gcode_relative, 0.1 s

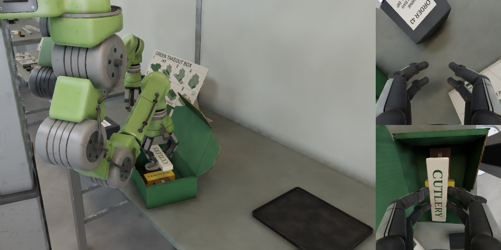R 312 69 918, 8 11 -99, -100 0 -8, 31, tips 18 -23 146, 18 24 146, -18 23 146, -18 -24 146. L 338 457 938, -1 0 -100, 48 88 0, 40, tips 18 28 146, 18 -28 147, -18 -28 146, -18 28 147. Base. Camera -29 -937 1522, 36 83 -42, 92 -39 1

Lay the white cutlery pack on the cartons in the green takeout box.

T1 G91 G1 X0.0 Y0.2 Z-11.3 A0.0 B0.0 C0.0 S16.4
T2 G91 G1 X0.0 Y0.0 Z0.0 A0.0 B0.0 C0.0 S39.9
